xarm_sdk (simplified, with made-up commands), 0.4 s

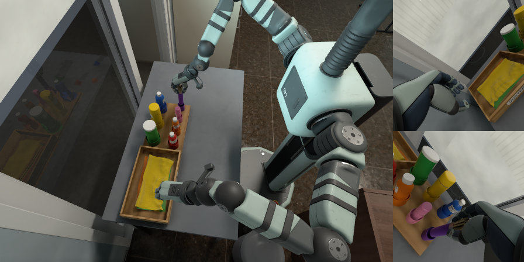R 522 -234 150, 0 -1 -100, 99 -11 0, 16, tips 12 23 105, 17 52 105, 3 53 106, -10 47 103. L 563 277 257, 13 -5 -99, -96 25 -14, 24, tips 12 -21 104, 17 -58 105, 3 -58 105, -10 -58 102. Base. Camera 500 461 971, -5 -50 -87, -100 7 1
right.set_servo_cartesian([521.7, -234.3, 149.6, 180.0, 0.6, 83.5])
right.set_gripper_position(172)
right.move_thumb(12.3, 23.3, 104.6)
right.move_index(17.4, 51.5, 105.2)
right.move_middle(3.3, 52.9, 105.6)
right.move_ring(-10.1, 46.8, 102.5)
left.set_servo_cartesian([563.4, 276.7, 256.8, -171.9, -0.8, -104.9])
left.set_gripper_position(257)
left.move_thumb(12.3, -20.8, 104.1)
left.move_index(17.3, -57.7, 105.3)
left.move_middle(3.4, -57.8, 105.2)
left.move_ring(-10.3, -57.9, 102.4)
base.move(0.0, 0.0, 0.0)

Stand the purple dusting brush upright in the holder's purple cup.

right.set_servo_cartesian([523.5, -235.4, 142.7, 180.0, 0.6, 83.5])
right.set_gripper_position(19)
right.move_thumb(12.1, 32.1, 102.5)
right.move_index(17.4, 48.4, 104.4)
right.move_middle(3.8, 46.2, 102.9)
right.move_ring(-10.1, 46.9, 102.5)
left.set_servo_cartesian([563.4, 276.7, 256.8, -171.9, -0.7, -104.9])
left.set_gripper_position(262)
left.move_thumb(12.8, -20.0, 104.7)
left.move_index(17.3, -58.2, 105.2)
left.move_middle(3.4, -58.5, 105.8)
left.move_ring(-10.3, -57.3, 101.9)
